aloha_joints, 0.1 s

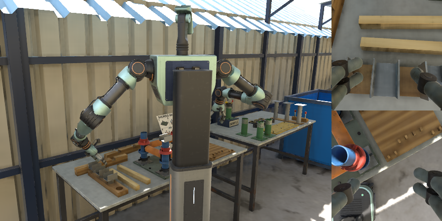R joints -14 57 122 47 -79 117, 420 -388 319, 30 0 -96, 0 -100 0, 73, tips 0 -46 145, 12 45 147, -12 45 147. L joints -20 46 73 96 -58 -11, 338 426 134, 28 -54 -79, -89 -45 0, 65, tips 0 41 145, 12 -41 147, -12 -41 147. Torso joints 873. Base. Camera -1342 473 827, 94 -26 -22, -26 -96 1
[-0.342, 0.801, 1.282, 1.673, -1.020, -0.188, 0.52, 0.000, 0.041, 0.145, 0.012, -0.041, 0.147, -0.012, -0.041, 0.147, -0.248, 0.990, 2.125, 0.814, -1.373, 2.037, 0.58, 0.000, -0.046, 0.145, 0.012, 0.045, 0.147, -0.012, 0.045, 0.147, 0.873, 0.000, 0.000, 0.000]

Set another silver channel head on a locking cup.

[-0.332, 0.788, 1.265, 1.661, -1.024, -0.200, 0.52, 0.000, 0.041, 0.145, 0.012, -0.041, 0.147, -0.012, -0.041, 0.147, -0.249, 0.991, 2.126, 0.814, -1.372, 2.038, 0.58, 0.000, -0.047, 0.146, 0.012, 0.044, 0.147, -0.012, 0.045, 0.147, 0.873, 0.000, 0.000, 0.000]
